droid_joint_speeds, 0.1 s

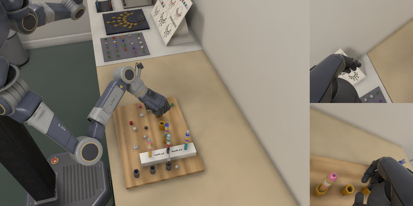R joints 24 45 -65 91 5 -94 70, 553 -124 129, 4 3 -100, 89 -46 2, 11, tips 18 29 106, 17 66 108, 7 43 74, -10 41 66, -22 39 59. L joints 47 76 -28 93 51 -115 13, 505 339 417, 0 0 -100, -100 0 0, 96, tips 15 12 123, 21 -106 124, 4 -106 125, -13 -107 122, -28 -104 102. Torso joints 627. Base. Camera 390 -814 974, 15 65 -74, 97 -23 -1

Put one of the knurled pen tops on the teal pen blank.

[-1.43, 0.27, 0.59, -1.22, -0.17, -0.98, 1.90, 0.89, 0.000, 0.000, 0.000, 0.000, 0.000, 0.000, 0.000, 0.000, 0.000, 0.000, 0.000, 0.000, 0.000, 0.000, 0.000, 0.00, 0.01, 0.01, -0.01, 0.01, -0.01, 0.00, 0.00, 0.000, 0.000, 0.000, 0.000, 0.000, 0.000, 0.000, 0.000, 0.000, 0.000, 0.000, 0.000, 0.000, 0.000, 0.000, -0.004, 0.000, 0.000, 0.00]
